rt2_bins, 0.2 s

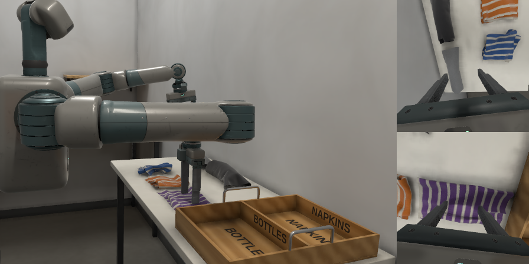R 522 0 33, 0 0 -100, -4 -100 0, 95. L 688 490 190, 17 0 -99, -99 0 -17, 93. Base. Camera 49 -1138 445, 39 91 -16, 92 -39 4

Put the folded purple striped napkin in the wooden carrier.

0 128 128 121 128 128 128 66 128 128 128 128 128 128 70 128 128 128
